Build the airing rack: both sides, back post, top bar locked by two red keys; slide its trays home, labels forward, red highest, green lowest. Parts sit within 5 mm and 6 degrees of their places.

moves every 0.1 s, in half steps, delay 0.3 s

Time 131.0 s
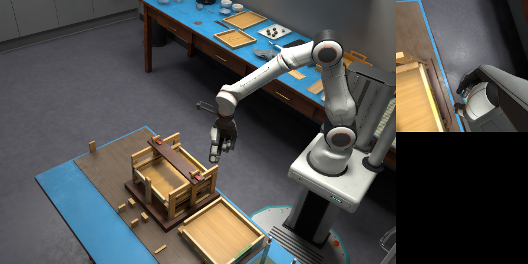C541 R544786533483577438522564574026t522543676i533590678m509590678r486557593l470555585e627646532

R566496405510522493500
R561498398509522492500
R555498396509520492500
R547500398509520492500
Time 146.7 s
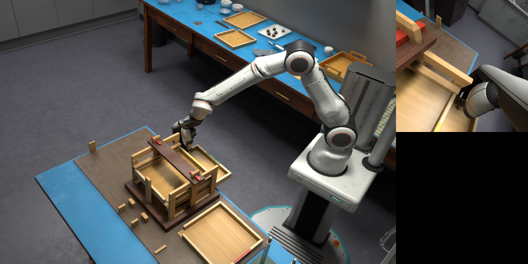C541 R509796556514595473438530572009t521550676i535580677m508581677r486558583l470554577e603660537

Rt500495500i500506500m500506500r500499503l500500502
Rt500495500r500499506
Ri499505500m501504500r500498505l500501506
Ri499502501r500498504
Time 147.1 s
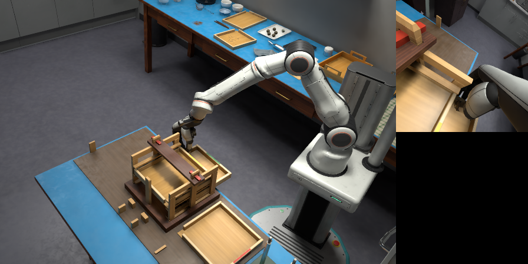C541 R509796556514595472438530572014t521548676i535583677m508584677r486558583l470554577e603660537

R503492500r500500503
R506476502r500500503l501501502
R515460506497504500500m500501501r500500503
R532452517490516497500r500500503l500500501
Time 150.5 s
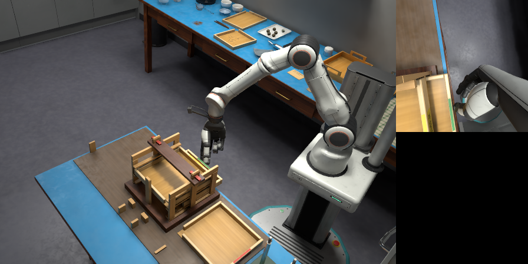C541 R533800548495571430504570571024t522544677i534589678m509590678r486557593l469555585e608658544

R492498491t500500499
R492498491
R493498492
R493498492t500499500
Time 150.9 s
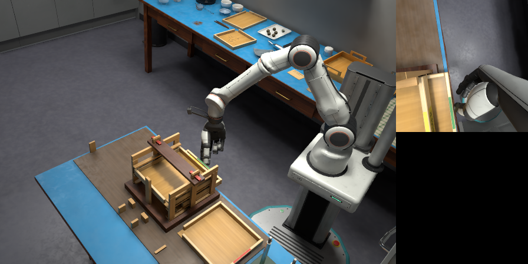C541 R532800546495571430505570571024t522544677i534589678m509590678r486557593l469555585e608658544

R493500490
R493500490
R493498492
R493498492
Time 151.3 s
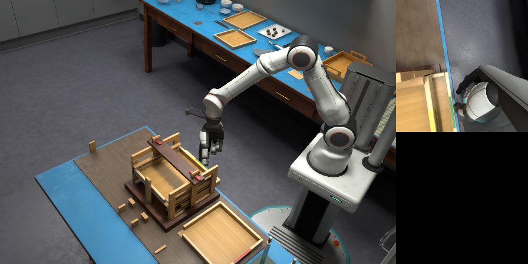C541 R530800544495571430505570571023t521544676i534589678m509590678r486557593l469555585e606659543

R492498491t500499501
R493498492
R493498492
R493498490
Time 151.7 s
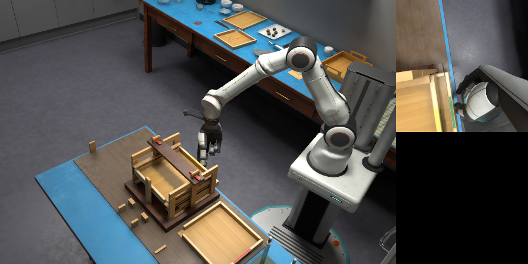C541 R528800543495571430505570571024t521544676i534589678m509590678r486557593l469555585e606659542

R493498490
R493498492
R493498492
R493500492t501499500
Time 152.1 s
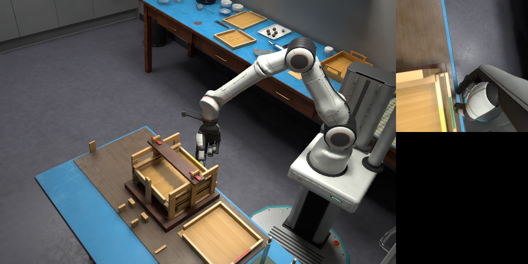C541 R526800541495571430505570571024t521544677i534589678m509590678r486557593l469555585e605660542

R493500492
R493498492t501499500
R496498492
hold
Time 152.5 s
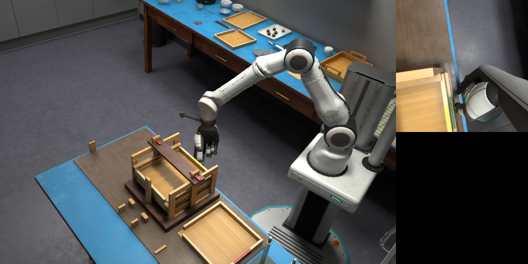C541 R524800539495571430505570571024t521544677i534589678m509590678r486557593l469555585e604661541

hold
hold
hold
R516496509500502500500t500501500i500499500m500499500
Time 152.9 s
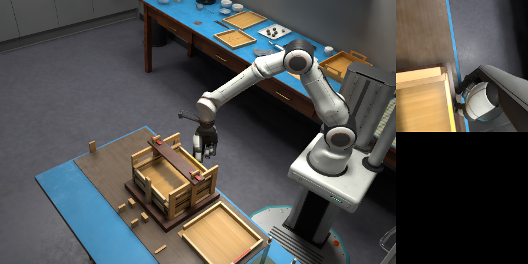C541 R523800538495571430505570571024t521543677i534589678m509590678r486557593l469555585e603661541

R535492516501504498500
R562486504508512496500m500499500
R583482482515522494500
R592482454516528492500
R592484434517528490500
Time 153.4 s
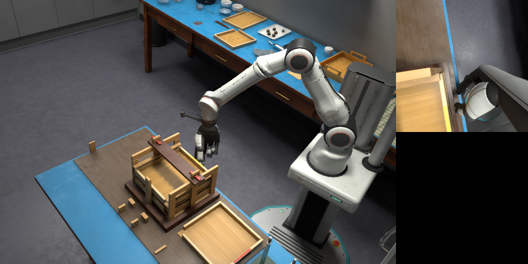C541 R528799541494572431507570571023t522544677i534588678m509589678r486557593l469555585e608657540

R586486422517526490500
R577488413514524491500
R569488407513522490500
R563490405513520490500
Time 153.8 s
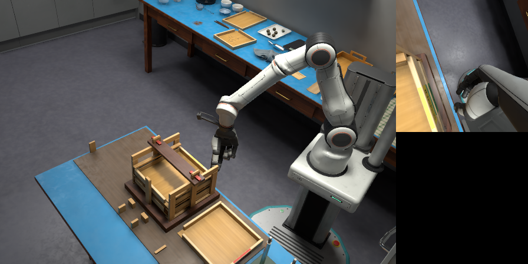C541 R547796531484580442526560576022t522544677i533588678m509589678r486557593l469555585e623648530

R557492403512520491500
R554492398512520491500
R548492396512520491500
R540494393512520491500
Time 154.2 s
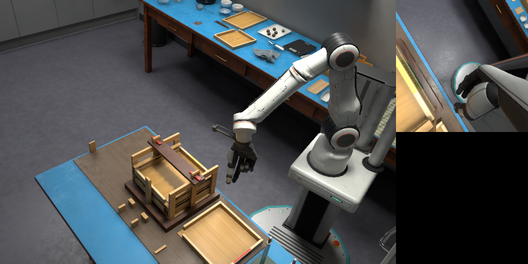C541 R561794512480587455543549576022t522544677i533588678m509589678r486557593l469555585e632644521

R534498391512520491500
R527500388510522490500
R517506393509522492500
R509512404509520492500
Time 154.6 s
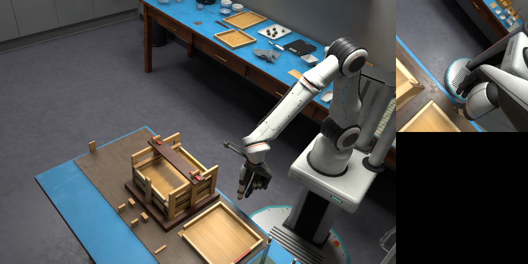C541 R571793490478592469557538572022t522544677i533588678m509589678r486557593l469555585e632646512

R504520428506516495500
R498524459502510497500
R499516482
hold
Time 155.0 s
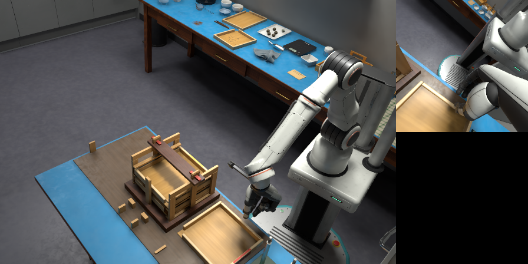C541 R575795468479596482571528565022t522544677i533588678m509589678r486557593l469555585e624652499

hold
hold
hold
hold
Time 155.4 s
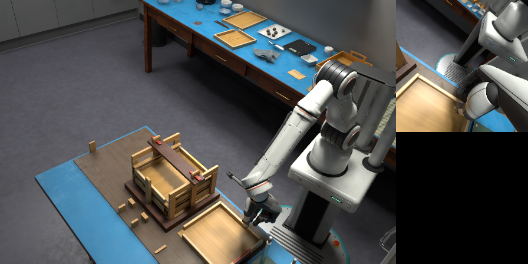C541 R575798464479596483573527563022t522544677i533588678m509589678r486557593l469555585e622654496

R500498503
hold
R499498502
hold
hold
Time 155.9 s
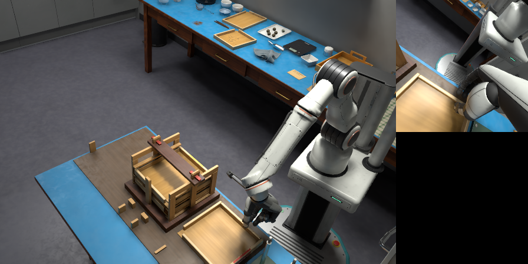C541 R575798465479596482573527563022t522544677i533588678m509589678r486557593l469555585e622654497

hold
R502512501
R502524501501498498500
R502532501
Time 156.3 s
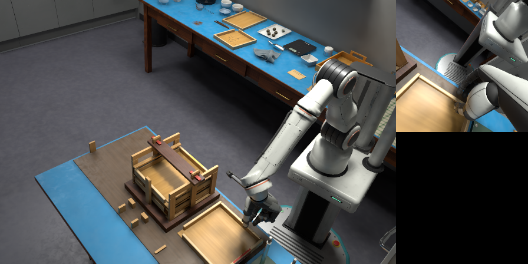C541 R574798465479596482573527563022t522544677i533588678m509589678r486557593l469555585e622654497

R502530501
R503524502
R503514502
R502506501
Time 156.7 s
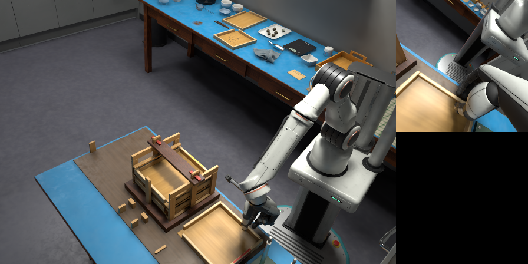C541 R574805465480597483572526564022t522544677i533588678m509589678r486557593l469555585e619657494

hold
hold
hold
Rt500505500i500494500m500494500
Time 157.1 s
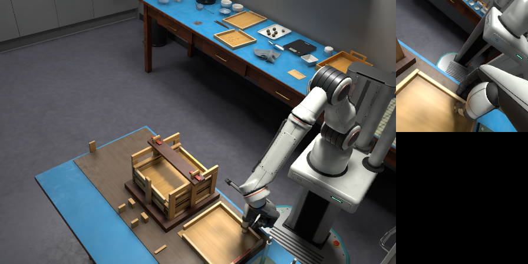C541 R575807464480596483572526564022t522544677i533588678m509589678r486557593l469555585e618658493

hold
Rt500505500i500494500m500494500
Rt500505500i500494500m500494500
Rt500505500i500494500m500494500
Rt500502499i500498499m500499499
Rt501516495i498493497m499494496r500501498l501501498
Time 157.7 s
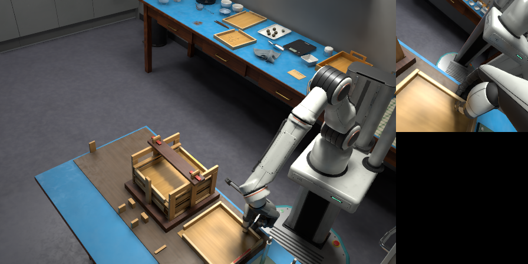C541 R575807465480597483572526564011t522549677i534582679m509582678r486557593l469555585e618658493

Rt503530488i497487494m499488493r500500496l501501496
Rt504539483i496481492m499483491r500500496
Rt504537484r500500496l501501496
Rt504537484i496481492m498483492r500501496l501501497
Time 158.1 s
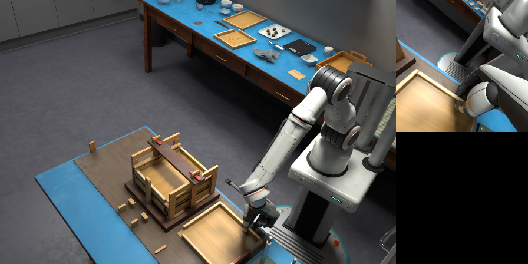C541 R575807465480597483572526564007t522551677i534579678m509580678r486557592l470556583e618658493

Rr500501496l501501497
Rr500501496l500501497
hold
Rr500501496l500501497
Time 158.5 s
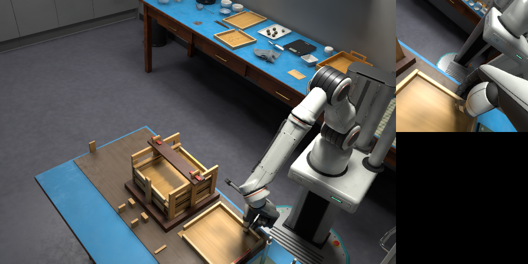C541 R575807465481597483573526564006t522552676i534579678m510579677r486557587l470557578e617658493

Rl502497500
hold
hold
Rl502498502
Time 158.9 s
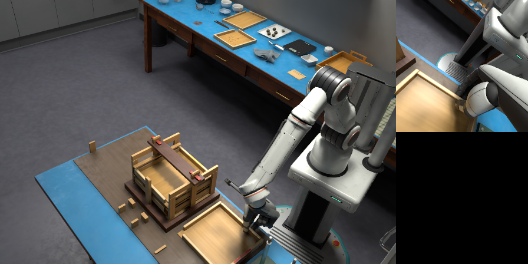C541 R575807465481597483573526564006t522552676i534579678m509579677r486558582l469558575e617658493

hold
Rl501499501
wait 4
R503484500504500505500
R506468499507500508500
R516448505507502508500
R526432515504502505500
